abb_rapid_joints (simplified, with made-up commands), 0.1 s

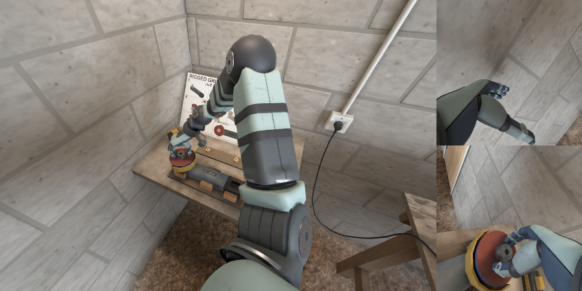R joints 148 32 -29 104 -30 -20 -63, 471 -384 121, 0 0 -100, 82 57 0, 42, tips 12 12 105, 20 66 105, 5 67 106, -8 34 55. L joints 152 18 41 114 46 -5 -3, 518 131 254, 5 4 -100, -100 -2 -5, 81, tips 13 11 103, 18 -89 104, 3 -90 105, -10 -90 102. Torso joints 743. Base. Head -58 45. Camera 97 -72 629, 38 -60 -70, -84 -54 0
T_ROB_R: MoveAbsJ [147.7,32.1,-28.8,104.2,-30.0,-19.8,-63.0], v10, fine, tool0;
T_ROB_R: g_MoveTo 42.0;
T_ROB_R: Set_thumb [12.2,11.9,104.7];
T_ROB_R: Set_index [19.9,66.4,105.3];
T_ROB_R: Set_middle [4.9,66.6,105.6];
T_ROB_R: Set_ring [-8.1,34.0,55.0];
T_ROB_L: MoveAbsJ [152.3,18.0,40.5,113.7,46.2,-4.5,-2.7], v10, fine, tool0;
T_ROB_L: g_MoveTo 80.6;
T_ROB_L: Set_thumb [12.8,10.5,103.2];
T_ROB_L: Set_index [17.7,-89.1,104.2];
T_ROB_L: Set_middle [3.4,-89.6,105.2];
T_ROB_L: Set_ring [-10.5,-90.0,102.1];
Set_torso [743.1];
Set_base [0.0,0.0,0.0];
Set_head [-57.6,44.6];

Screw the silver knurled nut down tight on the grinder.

T_ROB_R: MoveAbsJ [139.0,35.3,-24.9,88.4,-40.7,-43.0,-77.5], v800, fine, tool0;
T_ROB_R: g_MoveTo 42.1;
T_ROB_R: Set_thumb [12.2,12.1,104.7];
T_ROB_R: Set_index [20.0,66.2,105.3];
T_ROB_R: Set_middle [4.9,66.6,105.5];
T_ROB_R: Set_ring [-8.1,34.0,55.1];
Set_base [-0.2,0.1,0.0];
